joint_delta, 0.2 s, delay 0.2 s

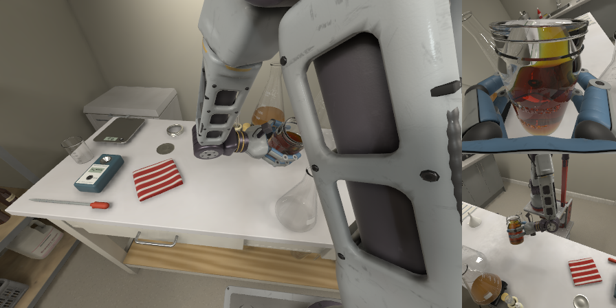R joints -40 30 123 -68 85 -89, 690 66 195, 36 -90 -25, -87 -24 -42, 78, tips 18 -47 146, 18 48 147, -18 50 146, -18 -47 146. Torso joints 471. Camera 264 198 528, 73 7 -68, 10 -100 0

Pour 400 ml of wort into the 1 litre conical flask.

R503488492545520536485t500540490i500439477m500439478r500559480
